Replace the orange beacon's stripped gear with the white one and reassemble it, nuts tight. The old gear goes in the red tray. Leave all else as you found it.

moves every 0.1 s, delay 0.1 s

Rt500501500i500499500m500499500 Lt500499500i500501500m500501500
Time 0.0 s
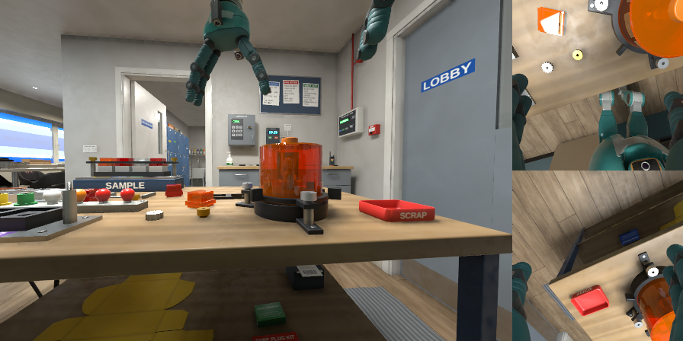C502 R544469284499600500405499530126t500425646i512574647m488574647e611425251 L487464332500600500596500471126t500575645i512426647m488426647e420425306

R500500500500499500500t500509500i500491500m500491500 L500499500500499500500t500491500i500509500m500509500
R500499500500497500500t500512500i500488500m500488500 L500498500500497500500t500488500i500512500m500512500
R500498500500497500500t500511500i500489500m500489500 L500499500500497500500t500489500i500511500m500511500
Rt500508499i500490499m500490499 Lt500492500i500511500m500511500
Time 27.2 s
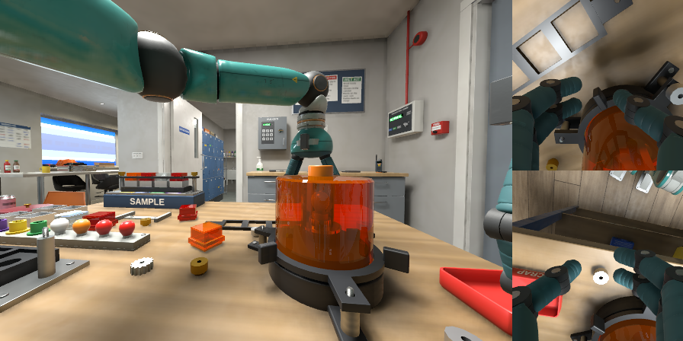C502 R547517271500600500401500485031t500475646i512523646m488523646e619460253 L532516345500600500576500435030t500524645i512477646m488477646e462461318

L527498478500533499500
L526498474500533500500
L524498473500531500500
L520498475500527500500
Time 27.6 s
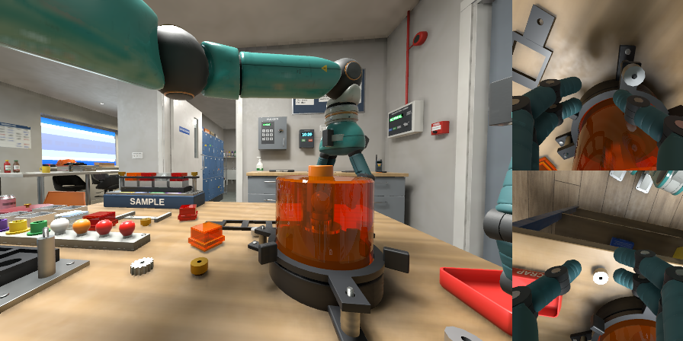C502 R547517271500600500401500484031t500475646i512523646m488523646e619460253 L544515335500600500537500407030t500524645i512477646m488477646e471462315

L515500479500522500500
L510505486500515500500
L505509493500508499500
L502508498
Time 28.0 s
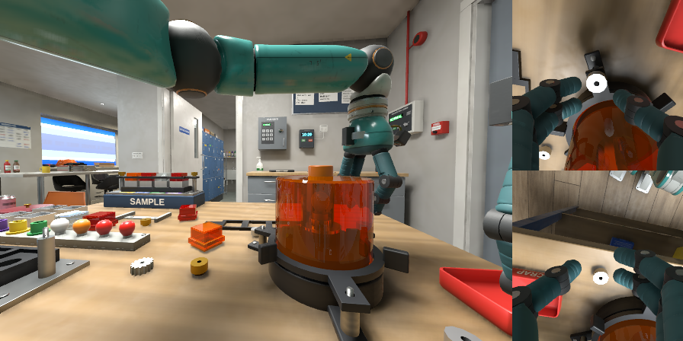C502 R547517271500600500401500484031t500475646i512523646m488523646e619460253 L550516327500600500509500400030t500524645i512477646m488477646e477462313

hold
hold
hold
L499508502t500499500i500501500
L498515503t500495498i500504499m500503499
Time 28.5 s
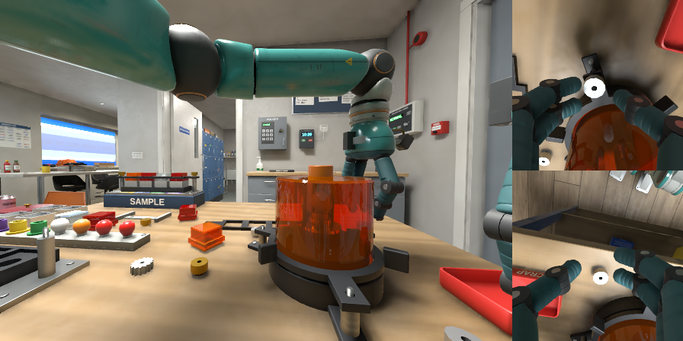C502 R547517271500600500401500484031t500475646i512523646m488523646e619460253 L550517327500600500508500400030t500524645i512477646m488477646e477463313

L498517502t500499500i500501500m500501500
L499515501t500495499i500504499m500504499
L500509500t500501501i500500501m500501501
Lt500498500i500502500m500501500
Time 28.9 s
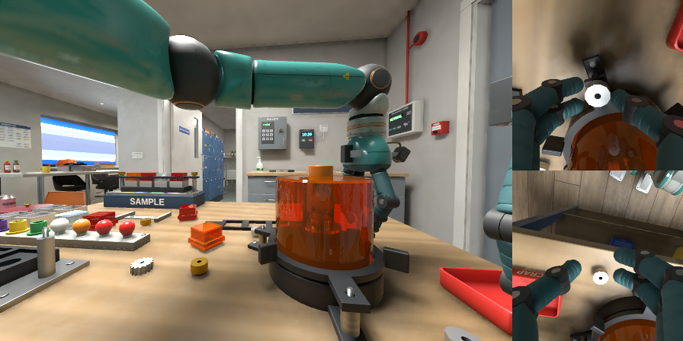C502 R547517271500600500401500484031t500475646i512523646m488523646e619460253 L549524328500600500508500400025t500521644i512479646m488479646e476466314

Lt500494498i500505499m500504499
Lt500501501i500500501m500499501
L503500500t500503501i500498501m500499501
L517500499500497500500
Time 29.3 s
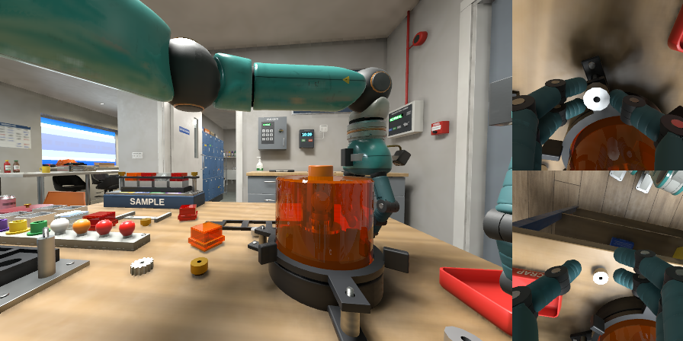C502 R547517271500600500401500484031t500475646i512523646m488523646e619460253 L550524328500600500508500400021t500519644i512482646m488481645e476467314

L528500496500495500500
L511500493500495501500
L484500492500495500500
L468500494500496500500
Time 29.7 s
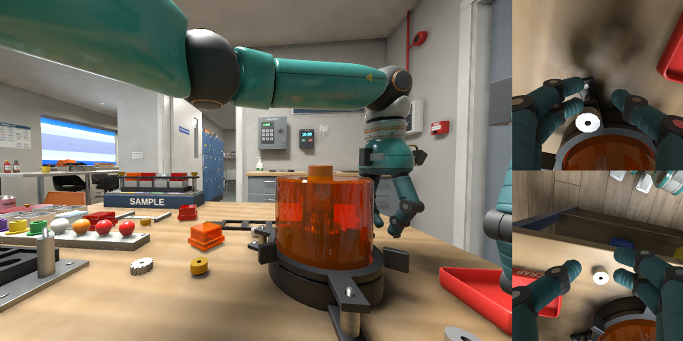C502 R547517271500600500401500484031t500475646i512523646m488523646e619460253 L556524326500600500514500401027t500522645i512479647m488479647e483467310

L465501495
L477500506m500508498
L491500518i500506498m500502499
L510500519
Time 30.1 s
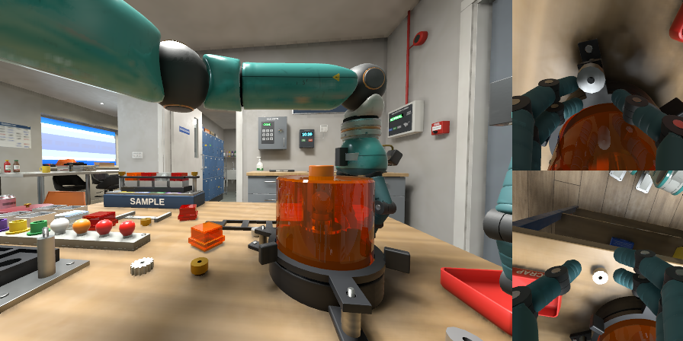C502 R547517271500600500401500484031t500475646i512523646m488523646e620460253 L545524326500600500517500401028t500522645i512476647m488479647e471466316

L525500511m500499500
L533500506
L533500506t500492498
L522500493t500492498
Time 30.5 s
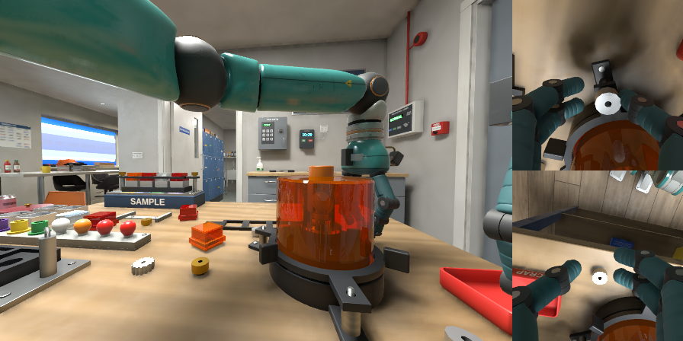C502 R547517271500600500401500484031t500475646i512523646m488523646e620460253 L552524331499600499517499401031t500527647i512479646m488479646e481467312

L508499479t500498500
L489499481
L475500489
L467501495e464495517
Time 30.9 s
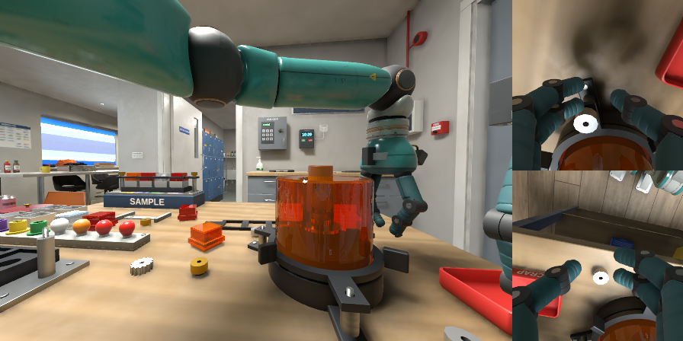C502 R547517271500600500401500484031t500475646i512523646m488523646e619460253 L557524327499600500517500401025t500521645i512479646m488479646e484467310

L466501495m500507499
L477500507i500501500m500508499
L490501518i500506499m500503500
L510500519
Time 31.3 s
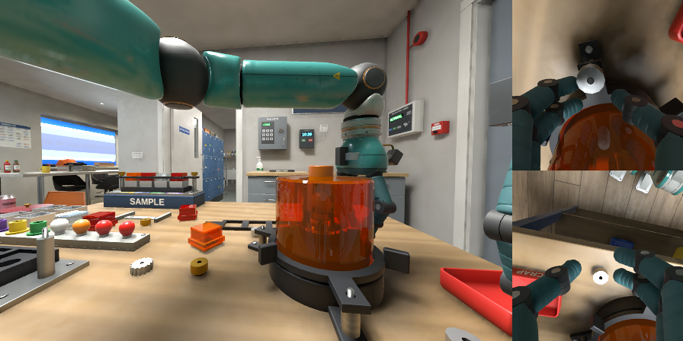C502 R547517271500600500401500484031t500475646i512523646m488523646e620460253 L545524326500600501517501401028t500522646i512476647m488479647e471465315

L525500511m500499500
L533500506
L533500506t500493498
L522500493t500493498
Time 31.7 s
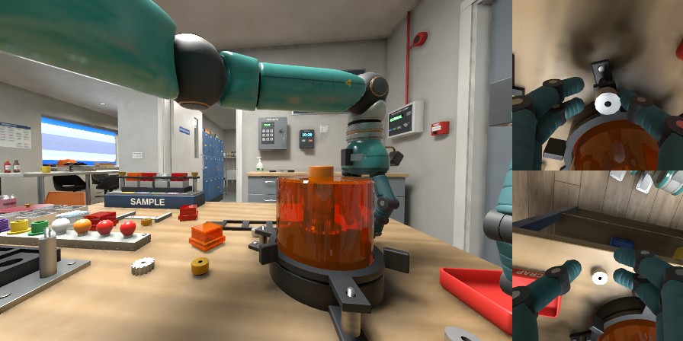C502 R547517271501600500401500484031t500475646i512523646m488523646e620460253 L551524331500600499517499401032t500528647i512479646m488480647e481466311

L508499479t500498499
L489499481
L475500490t500501500
L467501495
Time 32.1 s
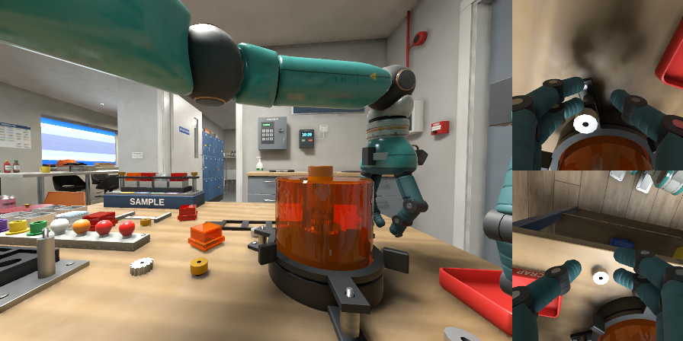C502 R547517271500600500401500484031t500475646i512523646m488523646e619460253 L556524326500600500517500401026t500521645i512479646m488478647e484466310

L467501495m500507498
L477500507m500507499
L491500518m500502500
L510500519
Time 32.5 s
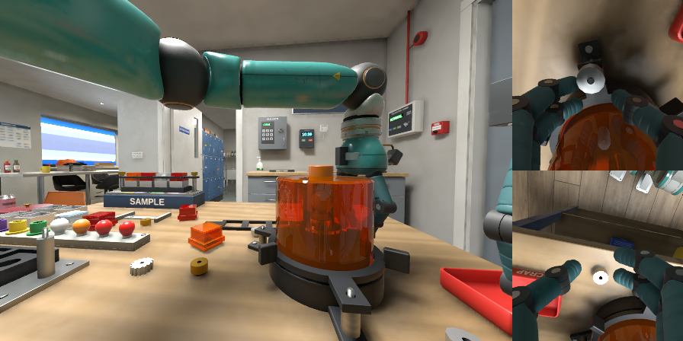C502 R547517271500600500401500484031t500475646i512523646m488523646e620460253 L545524325500600501517501401029t500522645i512474647m488478646e471466315

L525501511i500501500
L533500506
L533499506t500492499
L522500493t500493499
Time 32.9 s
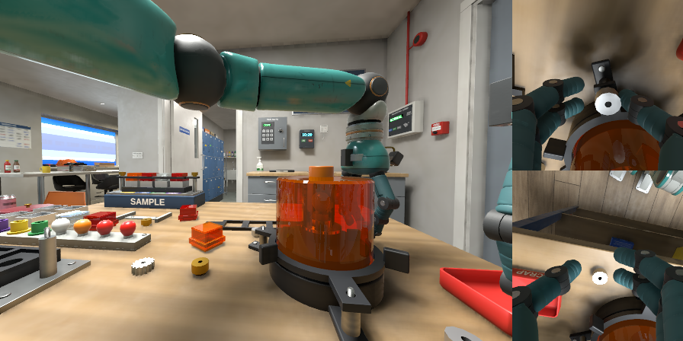C502 R547517271500600500401500484031t500475646i512523646m488523646e620460253 L552524331500600499517499401031t500527646i512479647m488479647e481467311

L508500479t500498500
L490499481
L475500490t500501500
L467500495
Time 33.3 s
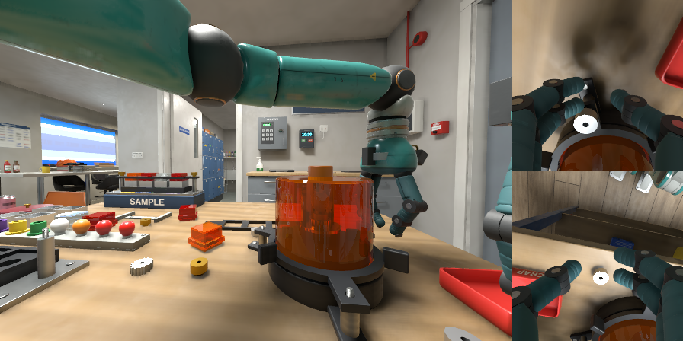C502 R547517271500600500401500484031t500475646i512523646m488523646e619460253 L557524326499600500517500401025t500521645i512479647m488479647e484466310

L466501495m500507498
L477500507m500508498
L490500518m500502499
L510500519500502500500
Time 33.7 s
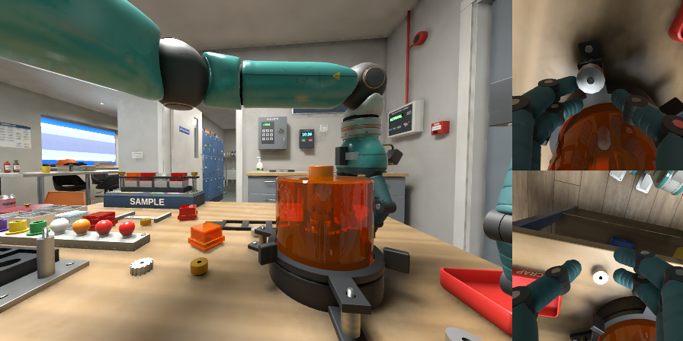C502 R547517271500600500401500484031t500475646i512523646m488523646e620460253 L545524326500600501517501401027t500522645i512476647m488479646e471466315

L523501509500505500500
L518500497500506500500m500499501
L506499492501505500500t500494499
L499500493t500494499
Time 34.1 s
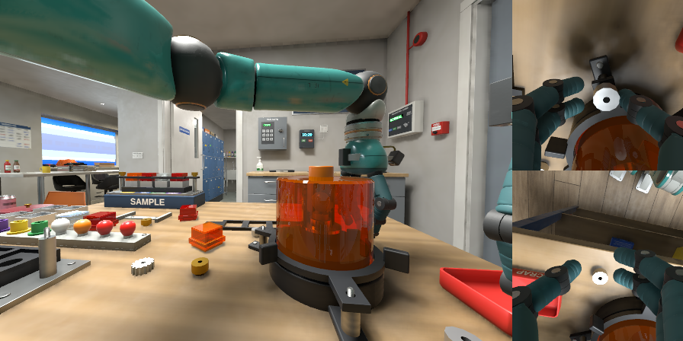C502 R547517271500600500401500484031t500475646i512523646m488523646e619460253 L550524330500600500511500401030t500526646i512479647m488479646e478466313

L498500497500501499500
Lt500499500
Lt500501500
L504500500
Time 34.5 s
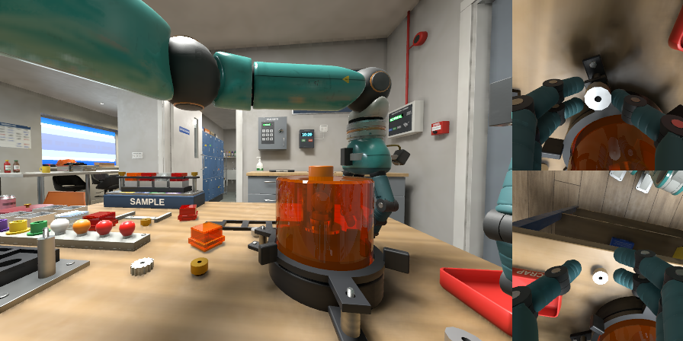C502 R547517271500600500401500484031t500475646i512523646m488523646e620460253 L549524328500600500508500400025t500521645i512479647m488479647e476466313

L517500498500498500500
L527500495500495500500
L510500493500494501500
L484500492500495500500m500501499
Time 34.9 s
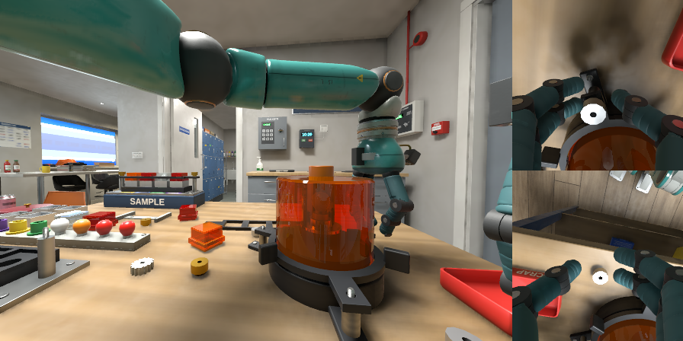C502 R547517271500600500401500484031t500475646i512523646m488523646e620460253 L556524327500600500512500401027t500522645i512479647m488478647e483466310

L468500494500497500500
L466501495m500507498
L477500507m500508498
L491500518m500502500
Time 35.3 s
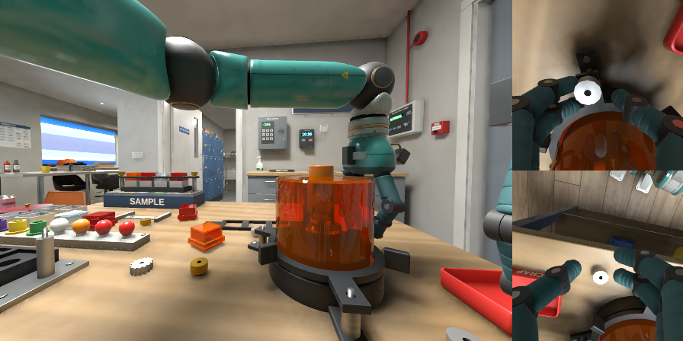C502 R547517271500600500401500484031t500475646i512523646m488523646e620460253 L547524325500600500517500401030t500522645i512473648m488477647e473466315

L510500518500499500500
L525500511
L533499507
L533500506t500493499
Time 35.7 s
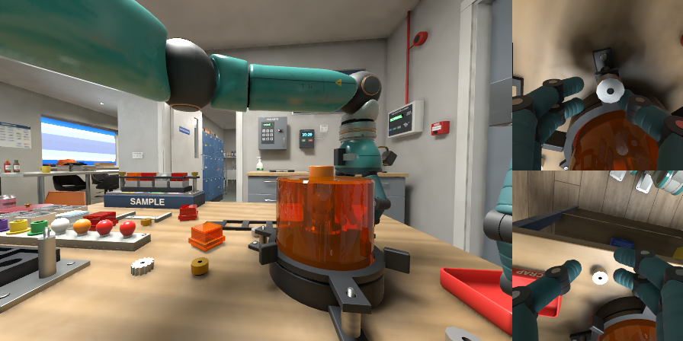C502 R547517271500600500401500484031t500475646i512523646m488523646e620460253 L547524330499600499517499401030t500526646i512479647m488479647e477467313

L522501493t500493498
L508500479t500498500
L489499480
L475499489
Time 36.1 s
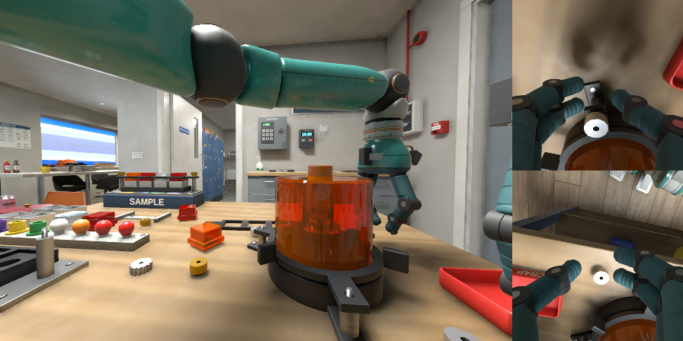C502 R547517271500600500401500484031t500475646i512523646m488523646e619460253 L558524328500600500517500402026t500521645i512479647m488479647e486467308

L467500495
L466501495m500508498
L476500507m500508498
L491500519m500502500
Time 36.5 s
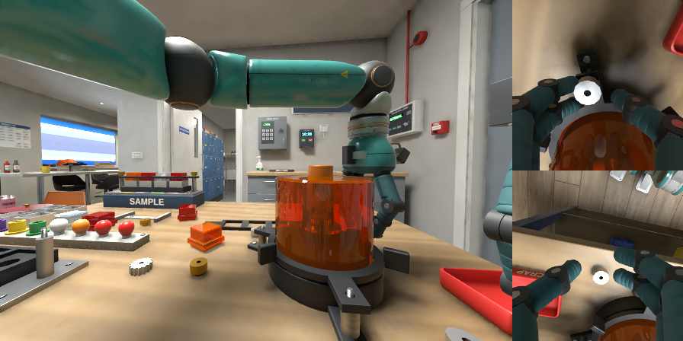C502 R547517271500600499401500484031t500475646i512523646m488523646e619460253 L547524325500600501517501401030t500522646i512473648m488477647e472466315

L510500519i500504499
L525501510i500501500
L533500507t500499499
L533500507t500493498
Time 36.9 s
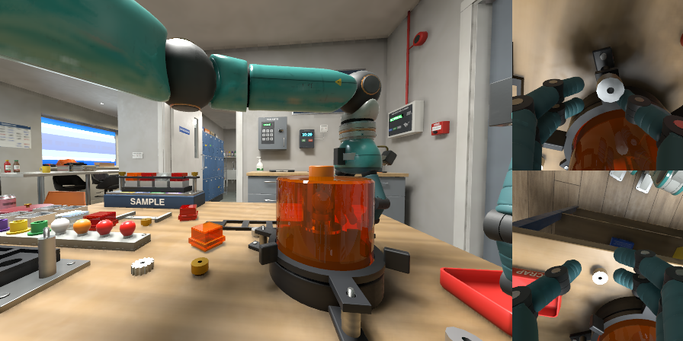C502 R547517271501600500401500484031t500475646i512523646m488523646e620460253 L549524330500600499517499401032t500528647i512479647m488479647e477467313

L522500493t500493498
L508500479t500498500
L489499480
L475500489
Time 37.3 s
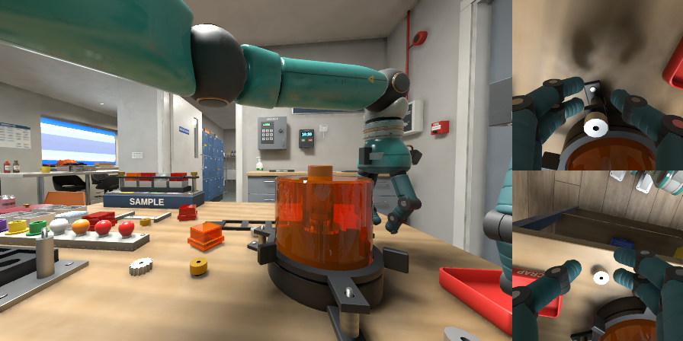C502 R547517271500600500401500484031t500475646i512523646m488523646e619460253 L558524328500600500517500402025t500521645i512479647m488479647e486467308

L467500495t500501500
L466501495m500508498
L477500507m500508498
L490501519i500507498m500502499
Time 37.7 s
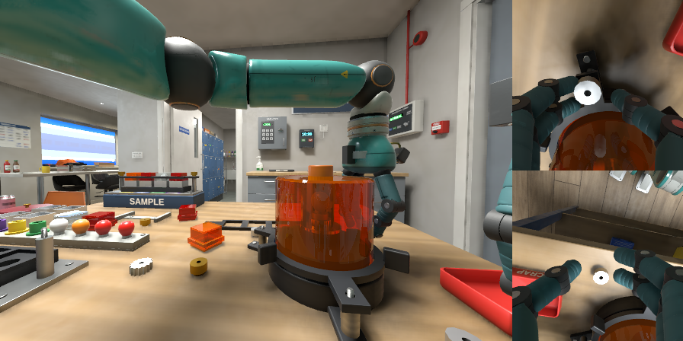C502 R547517271500600499401500484031t500475646i512523646m488523646e619460253 L548524325501600501517501401030t500522646i512474648m488476648e472466315

L509500519
L525500511i500501500m500499500
L533500506
L534500506501500499500t500492498
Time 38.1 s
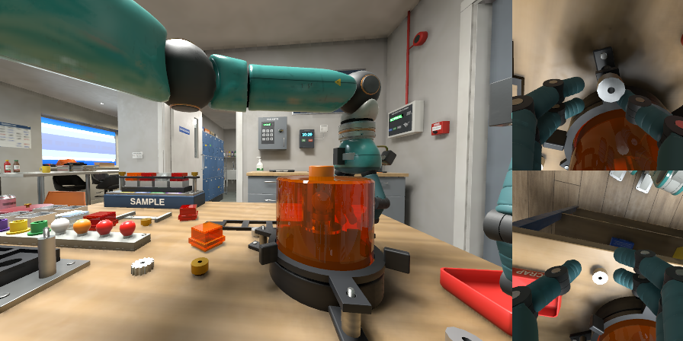C502 R547517271501600500401500484031t500475646i512523646m488523646e620460253 L548524330500600499517499401032t500529647i512479646m488479646e477467313

L523500493501502500500t500492498
L507500480501505500500t500498500
L485499486501506500500
L470500500500505499500
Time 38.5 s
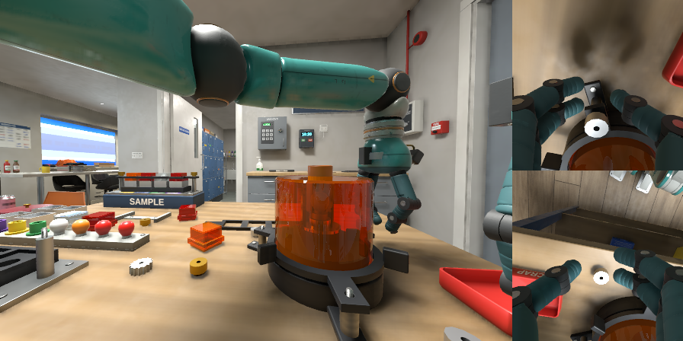C502 R547517271500600500401500484031t500475646i512523646m488523646e619460253 L558524328500600500513500401025t500521645i512479647m488479646e486467308

L476500505499503500500
hold
hold
L500500499500500500500
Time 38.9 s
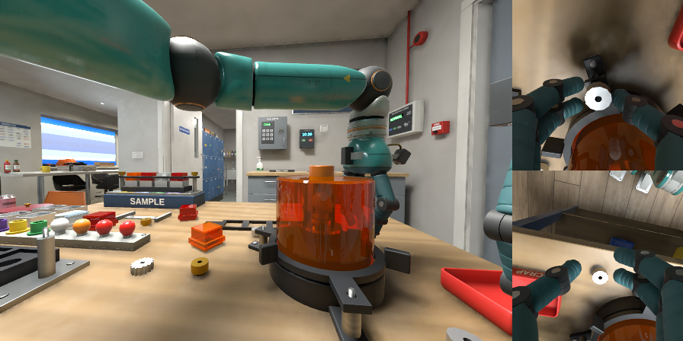C502 R547517271500600500401500484031t500475646i512523646m488523646e620460253 L550524328500600500508500400026t500522646i512479647m488478647e477466313

hold
hold
L517500499500497500500
L530500497500495500500
